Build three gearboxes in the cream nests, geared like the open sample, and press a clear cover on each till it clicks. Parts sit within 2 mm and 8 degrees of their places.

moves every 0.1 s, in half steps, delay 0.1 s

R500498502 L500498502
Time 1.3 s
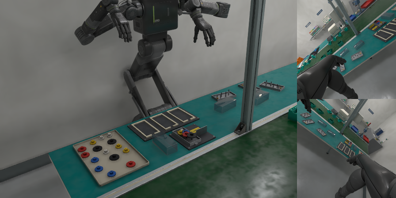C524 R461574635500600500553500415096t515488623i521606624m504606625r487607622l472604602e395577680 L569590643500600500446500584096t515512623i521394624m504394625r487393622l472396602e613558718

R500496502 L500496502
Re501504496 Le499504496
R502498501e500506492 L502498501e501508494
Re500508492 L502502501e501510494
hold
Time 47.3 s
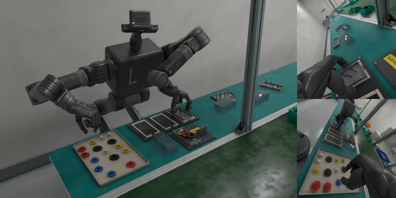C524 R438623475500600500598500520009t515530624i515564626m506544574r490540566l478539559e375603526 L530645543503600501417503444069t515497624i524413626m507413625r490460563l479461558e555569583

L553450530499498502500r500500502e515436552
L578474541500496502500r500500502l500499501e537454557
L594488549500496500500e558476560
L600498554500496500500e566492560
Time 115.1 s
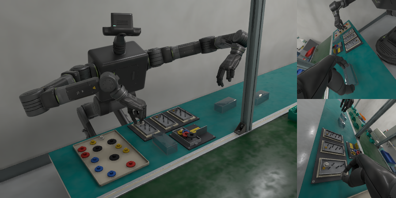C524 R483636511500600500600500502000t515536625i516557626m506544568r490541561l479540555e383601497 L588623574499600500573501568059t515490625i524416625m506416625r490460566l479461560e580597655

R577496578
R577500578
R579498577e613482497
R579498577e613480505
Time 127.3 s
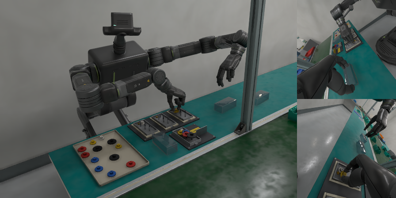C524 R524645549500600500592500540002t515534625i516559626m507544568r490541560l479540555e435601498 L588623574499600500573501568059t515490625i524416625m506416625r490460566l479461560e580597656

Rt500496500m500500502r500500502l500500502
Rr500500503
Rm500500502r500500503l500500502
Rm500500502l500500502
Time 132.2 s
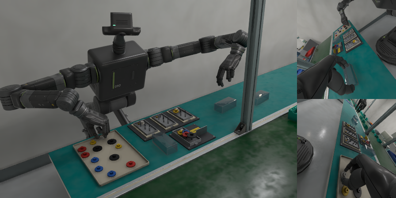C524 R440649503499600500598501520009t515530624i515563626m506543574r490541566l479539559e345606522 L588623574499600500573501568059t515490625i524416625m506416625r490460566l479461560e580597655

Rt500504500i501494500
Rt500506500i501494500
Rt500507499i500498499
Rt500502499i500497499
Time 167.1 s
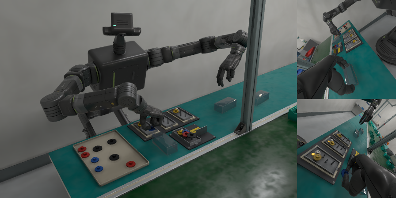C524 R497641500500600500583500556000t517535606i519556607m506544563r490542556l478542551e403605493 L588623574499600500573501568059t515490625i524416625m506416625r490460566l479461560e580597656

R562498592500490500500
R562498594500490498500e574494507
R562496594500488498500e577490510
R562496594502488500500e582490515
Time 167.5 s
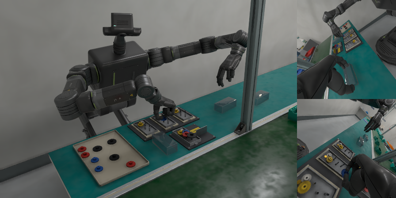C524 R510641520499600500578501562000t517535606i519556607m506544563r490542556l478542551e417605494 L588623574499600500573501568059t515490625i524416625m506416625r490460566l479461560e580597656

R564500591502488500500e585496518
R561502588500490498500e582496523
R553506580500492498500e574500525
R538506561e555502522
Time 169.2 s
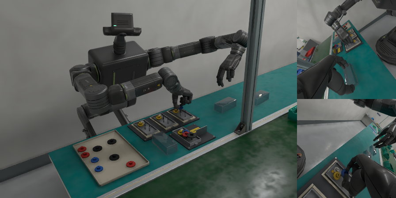C524 R530644548500600500571500571000t517535606i519556607m506544563r490542556l478542551e443604501 L588623574499600500573501568059t515490625i524416625m506416625r490460566l479461560e580597655

hold
R498498500
R500500500500500498500
R500506500
R498512500
R496516501
R496516501t501503499i501496498r500501500
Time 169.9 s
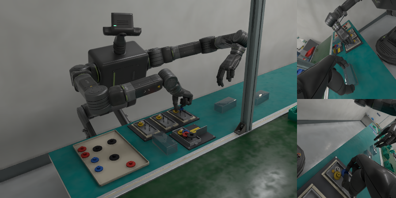C524 R530646548500600500571500571000t517535606i519556607m506544563r490542556l478542551e443605501 L588623574499600500573501568059t515490625i524416625m506416625r490460566l479461560e580597656

R498510500t500501500i500499500
R498502500t500499500i500501500r500499500
Rt500499500r500499500
Rt500498500i500502500
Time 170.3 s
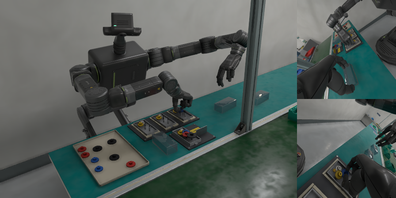C524 R530648548500600500571500571002t517534606i519557608m506544563r490542556l478542551e442606501 L588623574499600500573501568059t515490625i524416625m506416625r490460566l479461560e580597655

Rt500497500i500503499
Rt500496501i500503500
Rt500498500i499504500m500500502r500500501l500499501
Rt500500499m500499506r500498503l500500503
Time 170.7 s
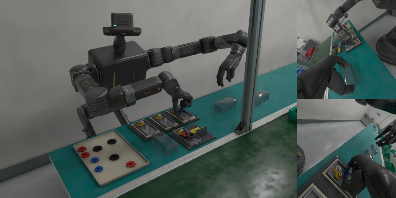C524 R530648548500600500571500571007t517530607i519560607m506544563r490542556l478542551e442606501 L588623574499600500573501568059t515490625i524416625m506416625r490460566l479461560e580597655

R498496500t500501499m500500506r500499506l500499504
R498496499t500501500m500500506r500499504l501497504
R496494499m500500505r500500503l501498505
R496492499m500500502r500501504l500500503
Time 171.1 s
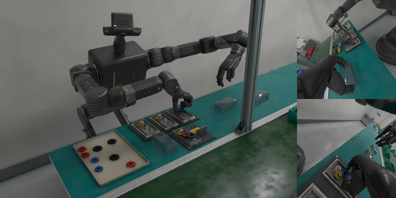C524 R530648548500600500571500571007t517531606i518562608m506544570r490540561l478540555e442606501 L588623574499600500573501568059t515490625i524416625m506416625r490460566l479461560e580597655

R496484499m500500502l500500503
R495476495m500500502
R482470478500504500500r500500502
R468470454500506500500
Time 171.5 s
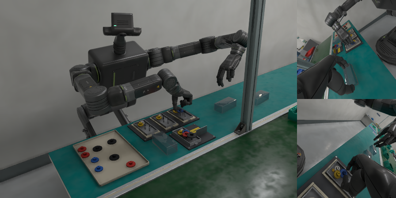C524 R529645547500600500571500571007t517531607i518562608m506544573r490541565l478539559e442605501 L588623574499600500573501568059t515490625i524416625m506416625r490460566l479461560e580597655

R454478431500508500500m500500501r500499501e443492479
R447490418500508500500e433498477
R441498412500510500500e429506480
R441498412500510500500e430510484
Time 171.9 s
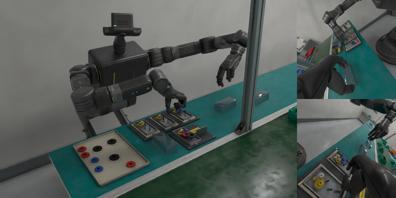C524 R520641532501600500575500566007t517531607i518562608m506543574r490540566l478539559e431603497 L588623574499600500573501568059t515490625i524416625m506416625r490460566l479461560e580597655

R442498413500510500500e434508490
R441498412500510502500e438508492
R441498410500508500500e443506495
R441500410500508500500e446506497
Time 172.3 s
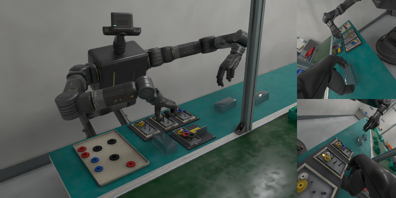C524 R508641513500600500580500561007t517531607i518562608m506543574r490540566l478539559e416605494 L588623574499600500573501568059t515490625i524416625m506416625r490460566l479461560e580597656

R441498412500510500500
R441498412500510502500
R441496412500510500500
R444498413500510500500
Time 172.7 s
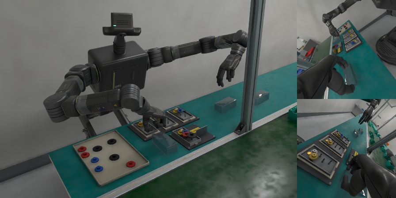C524 R497641494500600500583499555007t517531607i518562608m506543574r490540566l478539559e405607493 L588623574499600500573501568059t515490625i524416625m506416625r490460566l479461560e580597656

R442498413498510500500e472496503
R441498412498510500500e478494501
R443498411500510500500e486496501
R444502415500508500500
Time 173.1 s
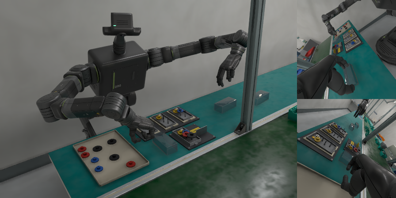C524 R485641475501600500587499549007t517531607i518562608m506543574r490540566l478539559e398606494 L588623574499600500573501568059t515490625i524416625m506416625r490460566l479461560e580597656

R450506424498506500500
R458514438
R471516458
R482512476
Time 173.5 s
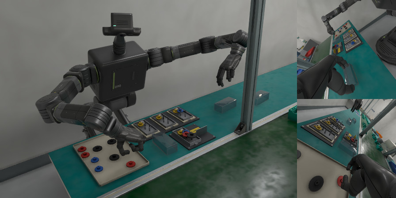C524 R476644460501600500589499546007t517531607i518562608m506543574r490540566l478539559e397607494 L588623574499600500573501568059t515490625i524416625m506416625r490460566l479461560e580597656

R491506490
hold
R499500502
hold
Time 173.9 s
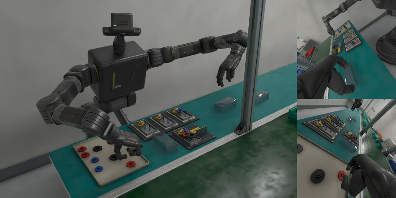C524 R474645457500600500589500546007t517531607i518562608m506543574r490540566l478539559e398608494 L588623574499600500573501568059t515490625i524416625m506416625r490460566l479461560e580597656

hold
hold
R500506498
R500518498
R501528498
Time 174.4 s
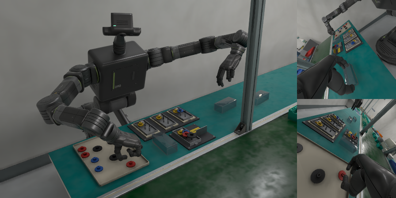C524 R475647457500600500589500546007t517531607i518562608m506543574r490540566l478539559e398608494 L588623574499600500573501568059t515490625i524416625m506416625r490460566l479461560e580597656

R501530498
R500522498
R498514500
hold
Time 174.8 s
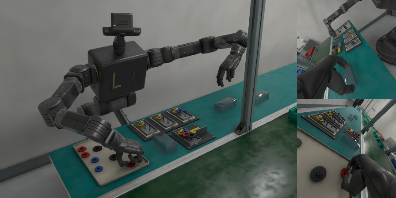C524 R475652456500600500589500546007t517531607i518562608m506543574r490540566l478539559e398611494 L588623574499600500573501568059t515490625i524416625m506416625r490460566l479461560e580597656

hold
hold
Rt500505500i500495500
hold
hold
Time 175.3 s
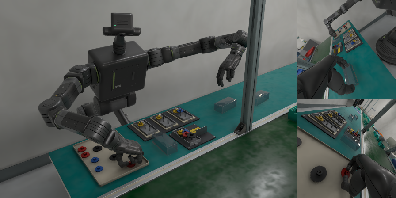C524 R475653457500600500589500546006t517532607i518562608m506543574r490540566l478539559e398612494 L588623574499600500573501568059t515490625i524416625m506416625r490460566l479461560e580597656

Ri501495500
Rt500498499i500499499
Rt501501498i501497498m500500498r500500498l501500499
Rt501503497i501497497m500500497r500500497l501500497
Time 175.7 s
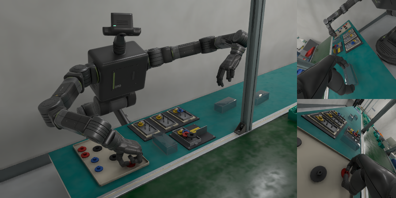C524 R475653457500600500589500546001t517534607i519557608m506543574r490540566l478539559e398612494 L588623574499600500573501568059t515490625i524416625m506416625r490460566l479461560e580597656

hold
R498494500t500504498i500496499m500500497r500500497
R498488500t500504499m500500497r500500497l501500498e506488499
R504472509m500500497l501501498
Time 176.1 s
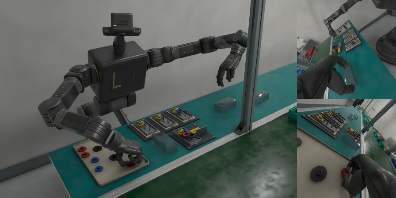C524 R475653456500600500589500546000t518535605i519557607m506543571r491540563l479539556e398611494 L588623574499600500573501568059t515490625i524416625m506416625r490460566l479461560e580597656

R512452522m500500497r500500497l500501498
R525444543t501505498i501495498m500500497r499500497l500500498
R541450566500498500500
R554466584502496500500m500500497r500501497l500500498
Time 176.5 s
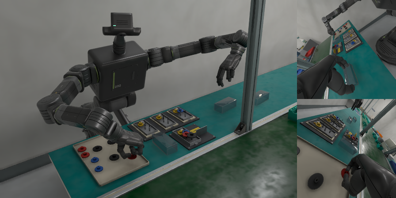C524 R478645461500600500589500546000t518535606i519556608m506544567r491540560l479540554e398608494 L588623574499600500573501568059t515490625i524416625m506416625r490460566l479461560e580597656

R562484594502496500500e516492498
R563494596500496500500e520494497
R561498596500496500500m500501498r499501499l500501499e526496498
R560498594e534498496
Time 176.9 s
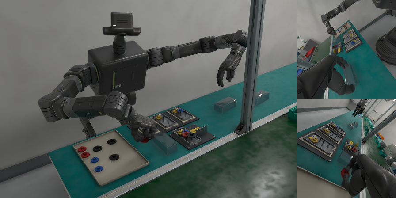C524 R490640479500600500588500548000t518535606i519556608m506544564r491541557l479540552e400606494 L588623574499600500573501568059t515490625i524416625m506416625r490460566l479461560e580597656

R561498596502496500500e541496498
R561500596r500502499l500501499
R561496596500496498500
R561500596
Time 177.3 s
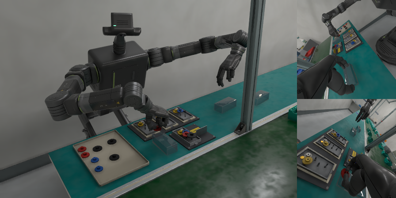C524 R503640499500600500586500550000t518535606i519556608m506545563r490542556l478541551e408605493 L588623574499600500573501568059t515490625i524416625m506416625r490460566l479461560e580597656

R561498596500496500500e565490505
R561496596e570486508
R560496594500496498500e571486511
R560498592501496498500e572490515
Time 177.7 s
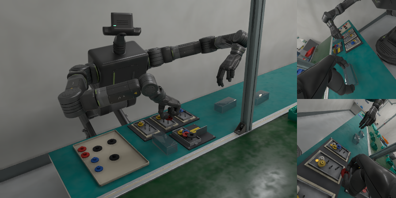C524 R516640520499600500585501552000t518535606i519556608m506545563r490543556l478542551e421603494 L588623574499600500573501568059t515490625i524416625m506416625r490460566l479461560e580597656

R557498589
R548504577500498500500
R532506554
R517506529
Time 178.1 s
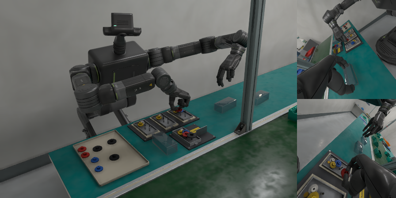C524 R528641538499600500584500554000t518535606i519556608m506545563r490543556l478542551e436601498 L588623574499600500573501568059t515490625i524416625m506416625r490460566l479461560e580597655

R505504511
hold
hold
hold
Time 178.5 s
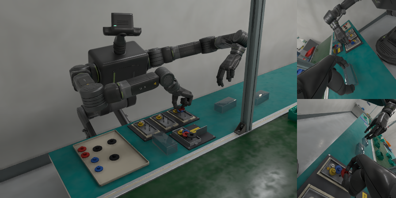C524 R530642542500600500584500554000t518535606i519556608m506545563r490543556l478542551e439601500 L588623574499600500573501568059t515490625i524416625m506416625r490460566l479461560e580597655

hold
hold
hold
R496498499
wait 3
R498500500
R498502500t501504499i501495497
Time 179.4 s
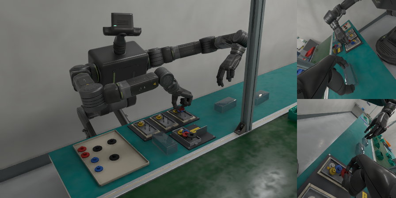C524 R530642542500600500584500554000t518535606i519556608m506545563r490543556l478542551e439601500 L588623574499600500573501568059t515490625i524416625m506416625r490460566l479461560e580597655

hold
hold
hold
R497498503
